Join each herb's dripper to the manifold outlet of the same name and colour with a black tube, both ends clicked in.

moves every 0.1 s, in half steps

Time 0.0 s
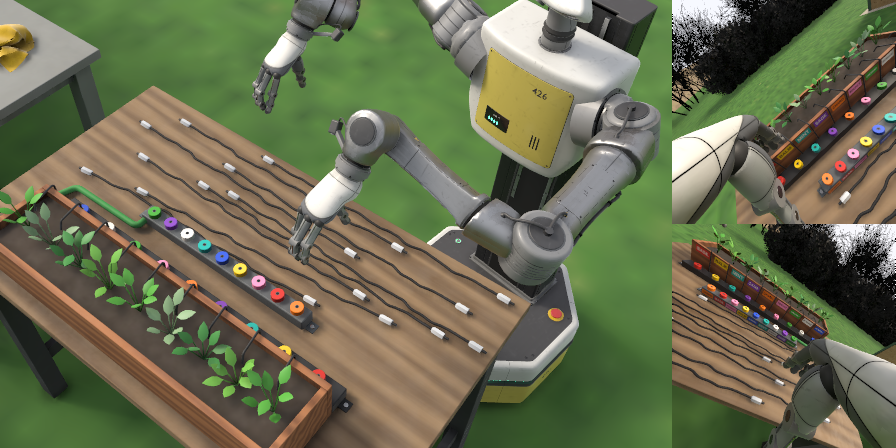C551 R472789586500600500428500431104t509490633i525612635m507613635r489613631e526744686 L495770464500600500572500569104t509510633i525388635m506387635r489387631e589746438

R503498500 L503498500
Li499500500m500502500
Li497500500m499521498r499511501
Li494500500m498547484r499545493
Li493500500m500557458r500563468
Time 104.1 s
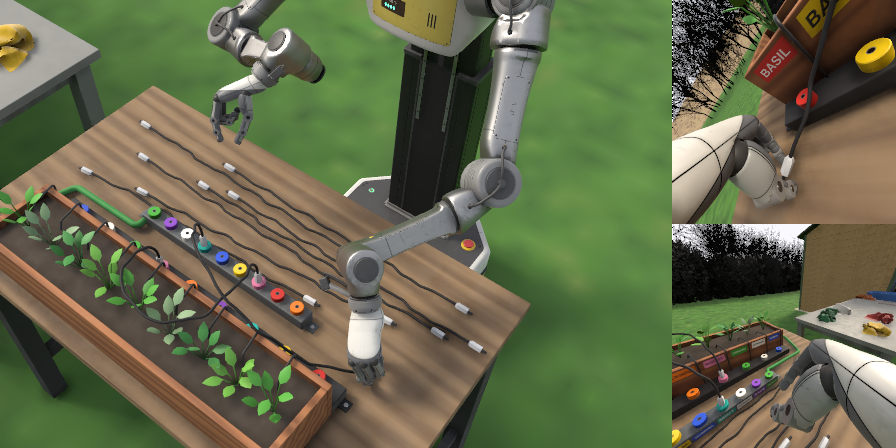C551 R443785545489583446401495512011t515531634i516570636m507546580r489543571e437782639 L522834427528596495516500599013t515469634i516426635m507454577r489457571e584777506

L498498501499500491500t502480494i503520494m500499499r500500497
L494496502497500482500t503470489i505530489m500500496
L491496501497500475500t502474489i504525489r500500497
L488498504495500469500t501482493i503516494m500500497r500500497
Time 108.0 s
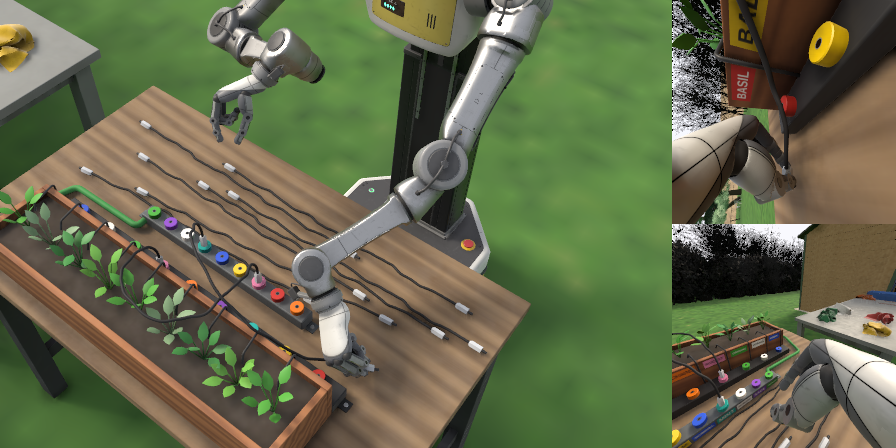C551 R443786545489583446401495512011t515531634i516570636m507546580r489543571e437782639 L518829427566574490515500599001t516463634i517439635m507452573r489456565e558769509

L506450505t503473489m500500497r500499497
L504462505t503473489m500500497r500499497
L504480505t503473489m500500497r500499498
L502490503t503473489m500499497
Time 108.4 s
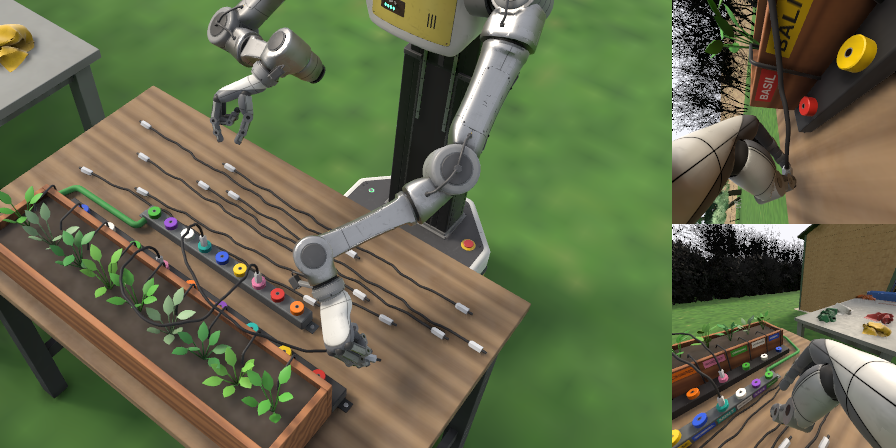C551 R443785545489583446401495512011t515531634i516570636m507546580r489543571e437782639 L519821428566574490515500599001t516463634i517439635m507452570r489455561e562769506

Lt503473489r500499499
Lt503473489
Lt503473489
Lt503472488
L498492504500500503500t505463482i507534481
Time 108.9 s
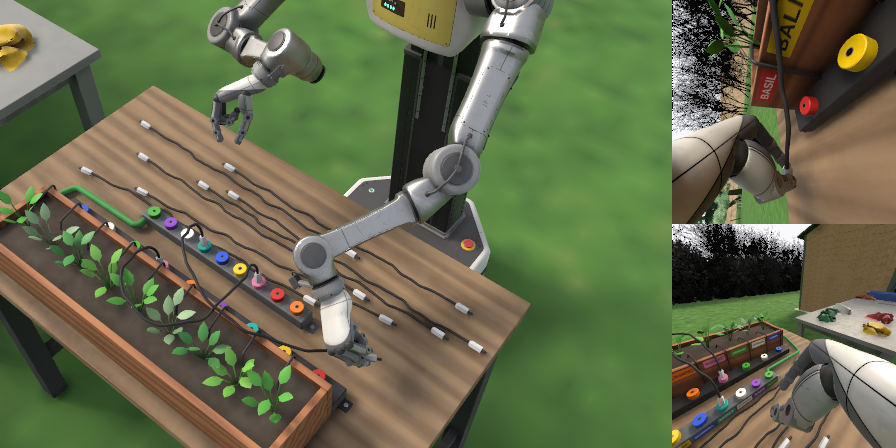C551 R443785545489583446401495512011t515531634i516570636m507546580r489543571e437782639 L519821428566574490515500599001t516462634i517439635m507451568r489454560e562769506

L493482508500500507500t505461480i508536479
L483466515499498516500t505460479i508537478
L473448520499498526500t505460479
L462436525501498532500t505461480i508538478
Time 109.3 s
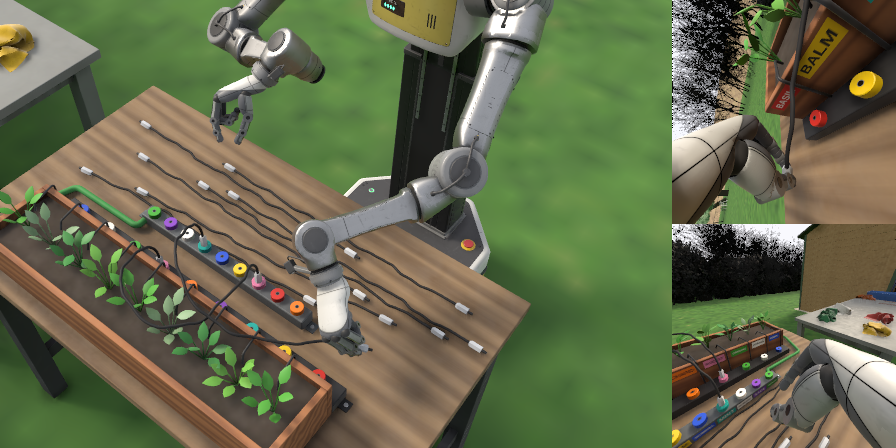C551 R443786545489583446401495512011t515531634i516570636m507546580r489543571e437782639 L514814430555583490514503599001t517462634i517439635m507451568r489454560e566769505

L457432526500496534500t505461480
L454436526500496537500t505461480
L453444524500496537500t505461480e500496497
L452454523500496537500t505461480
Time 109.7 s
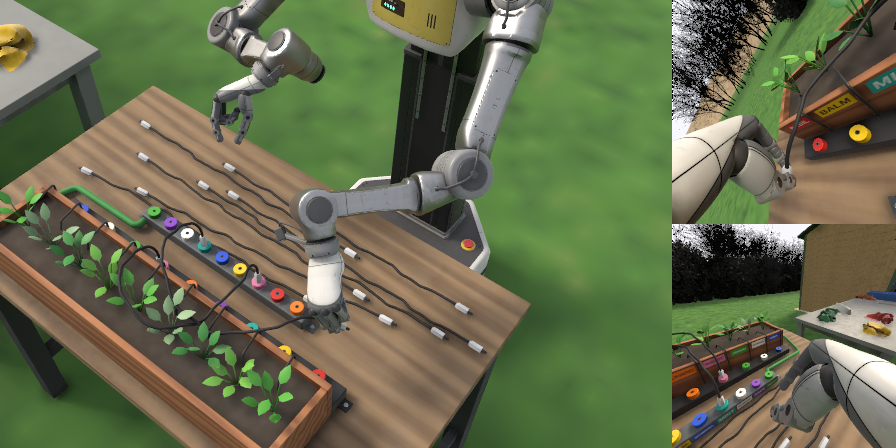C551 R443785545489583446401495512011t515531634i516570636m507546580r489543571e437782639 L503802436532594491510506599001t517462634i517439635m507451568r489454560e568770505

L450462519500496537500t505461480
L448474520501496539500t505461480
L448484520501498539500t505461480
L448496520500498537500t505461480
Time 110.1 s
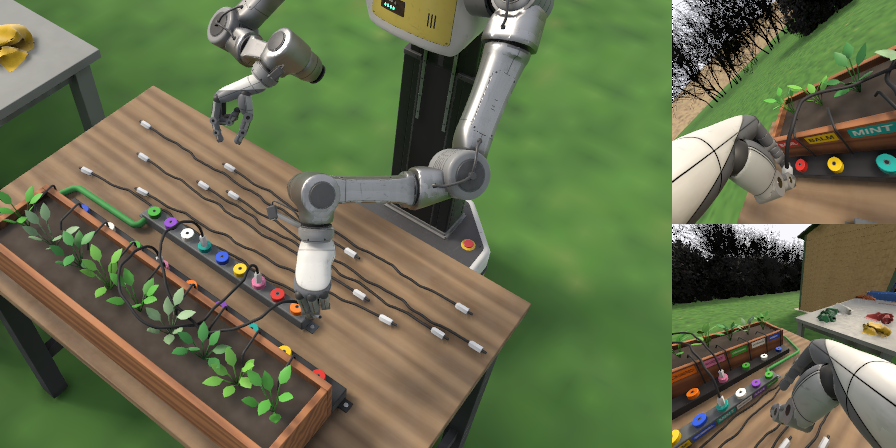C551 R443786545489583446401495512011t515531634i516570636m507546580r489543571e437782639 L491798440505600492506507600001t517462634i517439635m507451568r489454560e567772507

L449502518498496538500t505461480
L446508517498496538500t505461480
L446512514498498538500t505461480
L445516516498498538500t505461480
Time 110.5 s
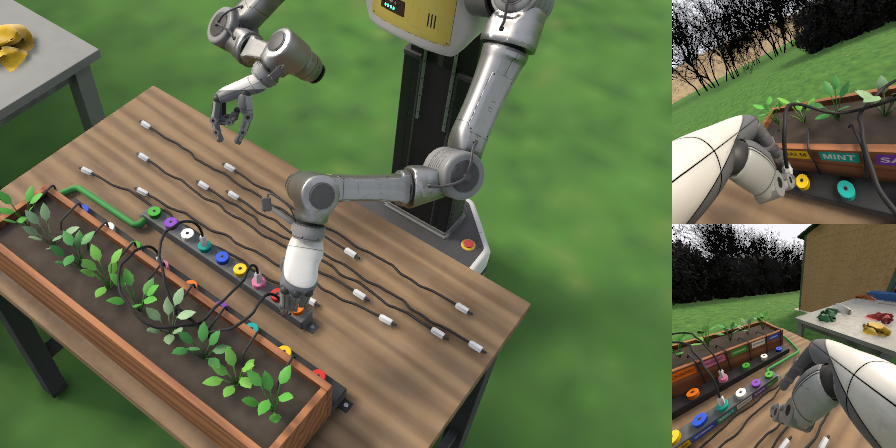C551 R443786545489583446401495512011t515531634i516570636m507546580r489543571e437782639 L478799443478597492501509600001t517462634i517439635m507451568r489454560e565776512

L446522514499496540500t505461480
L445524513500496537500t505461480e492518523
L448524510499498536500t505461480e500510510
L455522510498498531500t505461480e502504503
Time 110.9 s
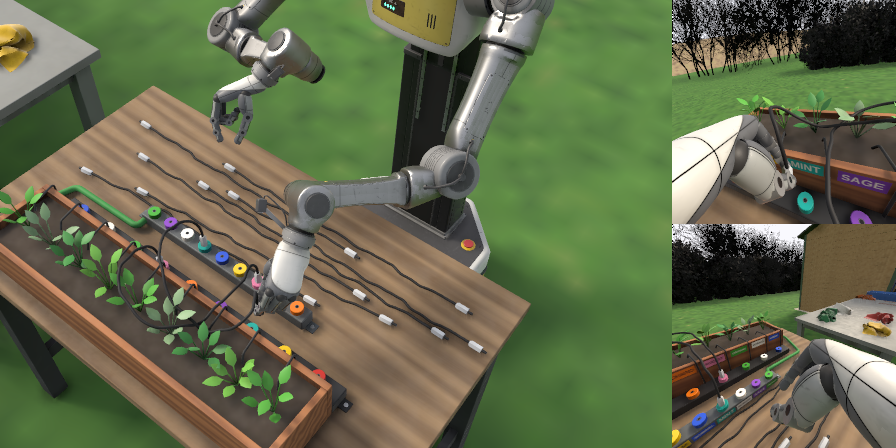C551 R443786545489583446401495512011t515531634i516570636m507546580r489543571e437782639 L465805445454589491497509600001t517462634i517439635m507451568r489454560e564780517

L470516507499498523500t505461480e499504506
L484508505501500514500t505461480e496502505
Lt505461480
Lt505461480
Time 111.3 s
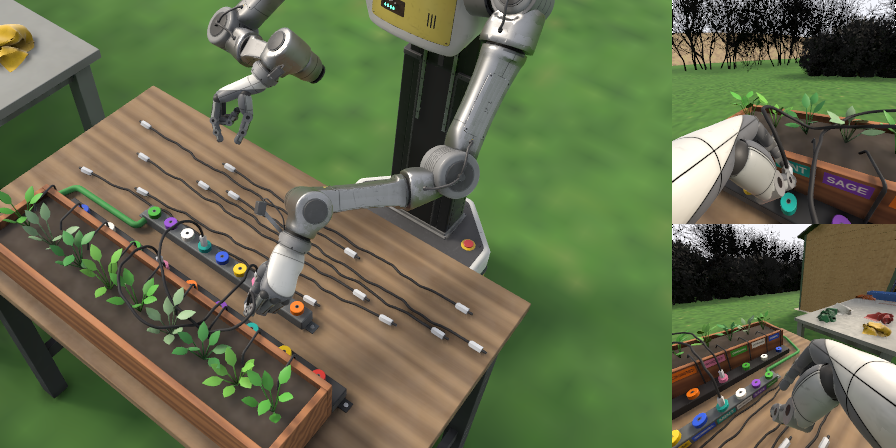C551 R443785545489583446401495512011t515531634i516570636m507546580r489543571e437782639 L461806446447584491496508600001t517462634i517439635m507451568r489454560e564781518

Lt505461480
Lt505461480
L501498502t505461480
Lt505461480
Lt505461480
L502498499t506461480
Lt506461480
Lt506461480
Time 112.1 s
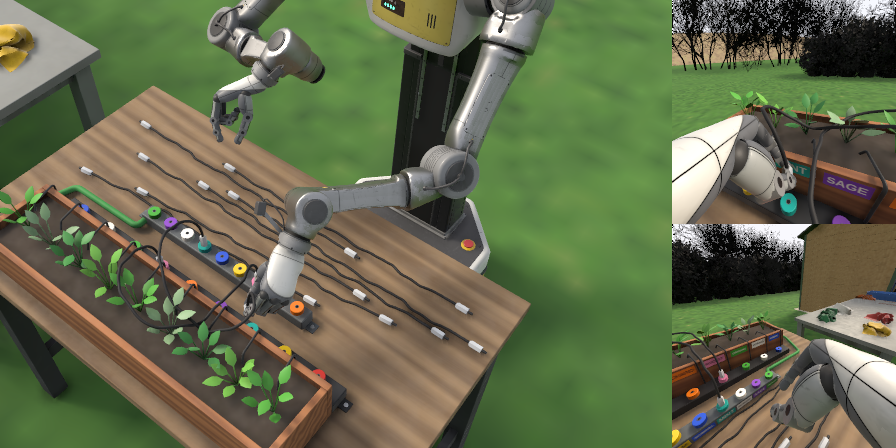C551 R443786545489583446401495512011t515531634i516570636m507546580r489543571e437782639 L461806445447584491496508600001t517462634i517439635m507451568r489454560e564781518

Lt506461480
L504502502t506461480
L502522503498498494500t506461480
L502542503497498492500t506461480e492496499
L501546502498498494500t506461480e499492491
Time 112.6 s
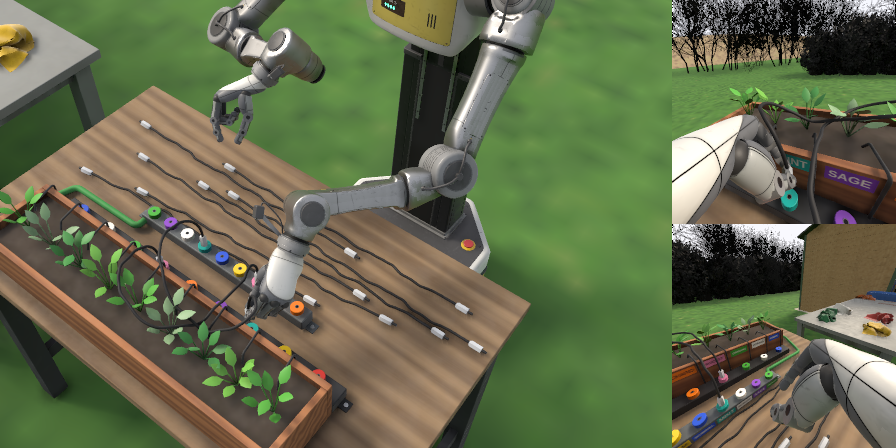C551 R443785545489583446401495512011t515531634i516570636m507546580r489543571e437782639 L461811446450586490495509599001t517462634i517439635m507451568r489454560e563781518

L503540500t506461480e500494493
L503530500t506461480e497498500
L502522503t506461480
L501518502t506461480
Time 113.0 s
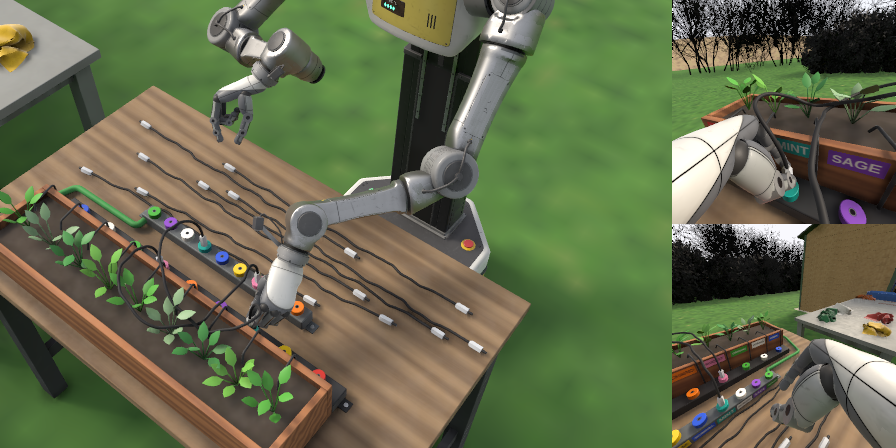C551 R443786545489583446401495512011t515531634i516570636m507546580r489543571e437782639 L461818446451586489495509599001t517462634i517439635m507451568r489454560e564781518

L501516502t505461480
Lt505461480
L504510499t505461480i508539477
Lt505461480
